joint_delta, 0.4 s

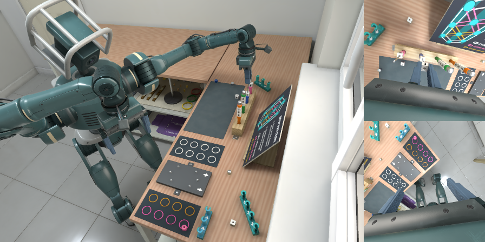R joints 133 13 -101 79 -49 98 -115, 416 -17 1100, 0 0 -100, 0 -100 0, 110. L joints 118 102 -93 93 89 -105 21, 311 597 940, 16 -4 -99, 49 -86 11, 16. Torso joints 272. Base. Camera 955 -133 1638, -63 35 -69, 59 80 -13

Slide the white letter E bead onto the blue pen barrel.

L495510498511499503500484 B500500500
